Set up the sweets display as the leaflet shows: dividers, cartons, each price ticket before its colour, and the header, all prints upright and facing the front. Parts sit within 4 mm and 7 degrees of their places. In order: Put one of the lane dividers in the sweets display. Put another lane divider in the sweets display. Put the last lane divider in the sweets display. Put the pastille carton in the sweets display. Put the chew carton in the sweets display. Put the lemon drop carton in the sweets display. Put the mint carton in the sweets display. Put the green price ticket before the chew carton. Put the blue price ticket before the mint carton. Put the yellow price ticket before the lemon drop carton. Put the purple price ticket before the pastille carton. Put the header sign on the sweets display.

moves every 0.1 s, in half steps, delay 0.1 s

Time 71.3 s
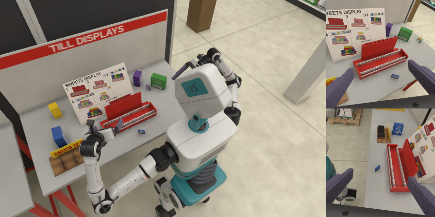C553 R536734463431562464456504590128e630751494 L447733391506559581594471515128e450761307

hold
B495500500
B482500500
B466500500
B455500500
B453500500
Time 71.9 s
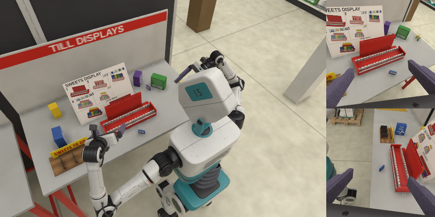C553 R544734452431562463456504590128e638751483 L455733381506559580594471515128e457761296

B458500500
B471500500
B487500500
B499500506
B503500519
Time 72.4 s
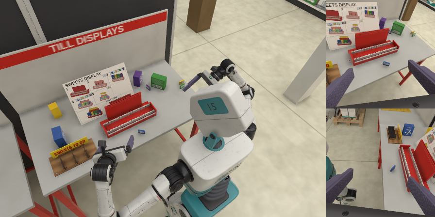C553 R551734441431562463456503590128e644750472 L462733368505559581594471516128e465761284

B502500534
L501500496 B500500547
R500500497 L501500496 B499500557
R498500499 B499500565
B499500569
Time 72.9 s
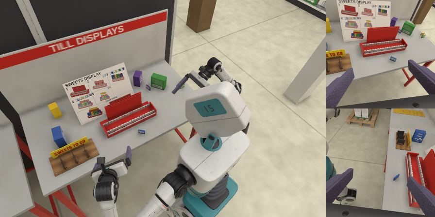C553 R534735433439562451439504579128e620751482 L461733345490559580590471533128e480762263

R498500499 B500500570
B500500568
B500500563
L500500500 B500500554
B500500543
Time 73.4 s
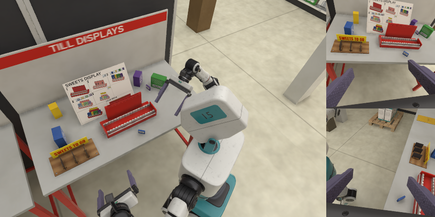C553 R516735418454563437421504562128e587750487 L467733315470559575579471554128e506762241

R500500503 B500500530
L499500502 B500500516
R502500504 L499500504
hold
hold
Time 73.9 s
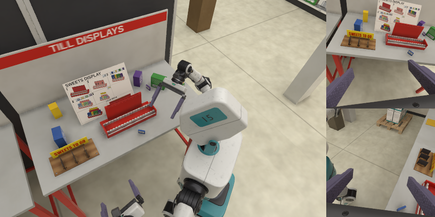C553 R512735415457562435418504557128e579751487 L469733309466559573575471559128e512761236

hold
hold
L503506482506496499460
L505516461510490497460
L489538444515484496460
L471560438519482494500e547588518
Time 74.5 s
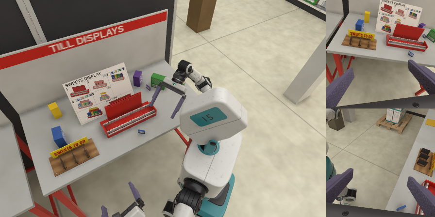C553 R512735415457562435418504557128e579751487 L469735303462556574572467561128e515772238

L458578453518482493460e561578516
L450586477510484493460
L444588505505490494460
L442586527501494496468
L445578543
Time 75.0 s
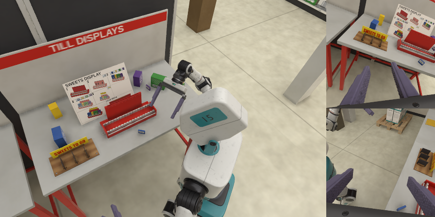C553 R512735415457562435418504557128e579751487 L458755296456549575562455565041e526787242

L447570557496500499500
L447564567493502500500
L447558573492504501500
L450550580492504504500
L452544584491506506500
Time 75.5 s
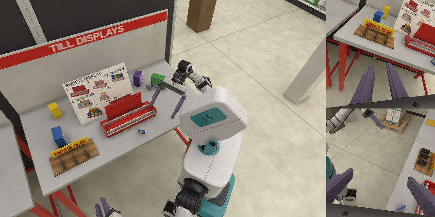C553 R512735415457563435418504557128e579751487 L441777314458553574562458566028e523788244

L451538588490508507500
L452534589490508507500e435462506
L454528591490506507500e428464516
L455524589488508509500e425470526
L456520587487508510500e425490546
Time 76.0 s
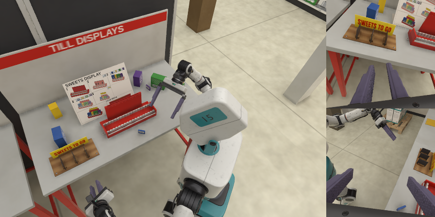C553 R512735415457563435418504557128e579751487 L430786337460558571568467565028e509780245

L455516589489508512500e428512568
L454512591488510513500e432522584
L454510593486510515500
L452508597486510515500
L450504595485510516500
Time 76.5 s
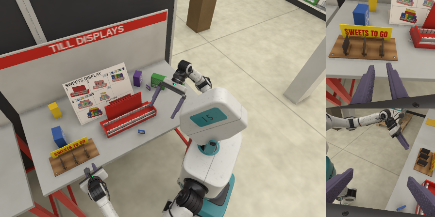C553 R512735415457563435418504557128e579751487 L416792365461563567578485560028e486782271

L450502590488510516500
L450504583489508514500
L462512557493504510500
L479518527
L491514506500498503500
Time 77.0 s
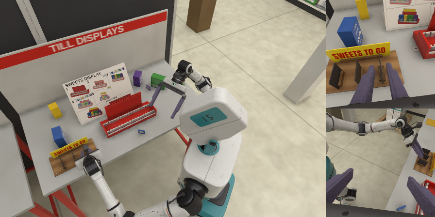C553 R512735415457563435418504557128e579750487 L405794386459565564584499555028e478781290

hold
L498500499
hold
hold
L498508503
